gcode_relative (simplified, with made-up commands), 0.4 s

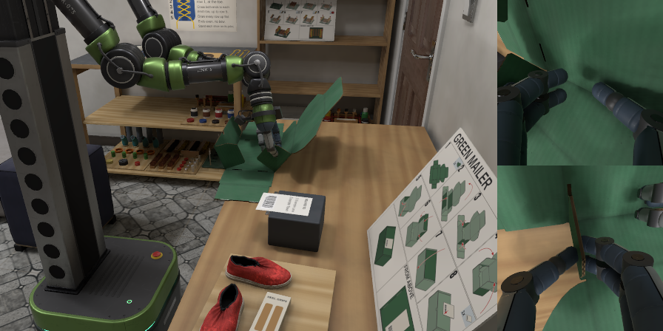R 661 -103 874, 22 21 -95, -8 98 20, 0, tips 0 -9 145, 12 6 146, -12 6 146. L 631 2 830, 20 -66 -72, 18 75 -64, 25, tips 0 21 145, 12 -21 147, -12 -21 147. Base. Camera 795 -1217 1378, -17 88 -44, 98 18 -1

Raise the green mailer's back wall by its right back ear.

T1 G91 G1 X-25.0 Y-0.8 Z-9.6 A0.4 B-1.1 C-0.5 S0.0
T2 G91 G1 X0.0 Y0.0 Z0.0 A0.0 B0.0 C0.0 S57.9
